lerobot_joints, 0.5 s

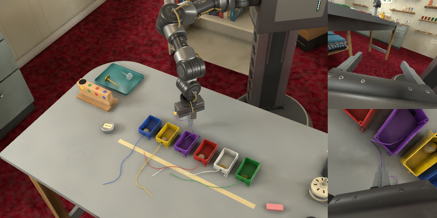R joints 108 59 -125 85 -71 11 -82, 507 -531 880, 0 0 -100, 30 -96 0, 0. L joints 52 38 -98 69 -9 60 -143, 474 137 744, -14 -98 -13, -99 14 -3, 110. Torso joints 698. Camera 1514 -609 2062, -68 -2 -73, 7 99 -8
{"right_j1.pos": 107.6, "right_j2.pos": 58.8, "right_j3.pos": -124.7, "right_j4.pos": 84.9, "right_j5.pos": -71.3, "right_j6.pos": 10.6, "right_j7.pos": -82.1, "right_grip.pos": 0, "left_j1.pos": 51.6, "left_j2.pos": 38.2, "left_j3.pos": -98.2, "left_j4.pos": 69.1, "left_j5.pos": -8.5, "left_j6.pos": 59.9, "left_j7.pos": -143.0, "left_grip.pos": 100, "t1.pos": 697.8}

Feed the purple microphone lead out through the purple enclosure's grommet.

{"right_j1.pos": 107.0, "right_j2.pos": 61.6, "right_j3.pos": -117.9, "right_j4.pos": 103.5, "right_j5.pos": -75.8, "right_j6.pos": 4.9, "right_j7.pos": -38.8, "right_grip.pos": 0, "left_j1.pos": 51.6, "left_j2.pos": 38.2, "left_j3.pos": -98.2, "left_j4.pos": 69.1, "left_j5.pos": -8.5, "left_j6.pos": 59.9, "left_j7.pos": -143.0, "left_grip.pos": 100, "t1.pos": 697.7}
